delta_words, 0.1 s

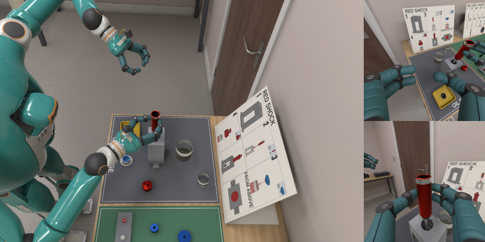R -39 750 585, 67 0 74, 74 0 -67, 23, tips 0 -20 145, 12 20 146, -12 20 146. L -90 697 789, 74 58 -34, -42 0 -91, 30, tips 0 24 129, 12 -23 130, -12 -23 131. Base. Camera 972, 6 78 62, 100 -7 0

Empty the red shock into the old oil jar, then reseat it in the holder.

R down 5 close 15t500523490i500478491m500479492 L right 0 open 1t500500500i500500500m500500500 B500500500
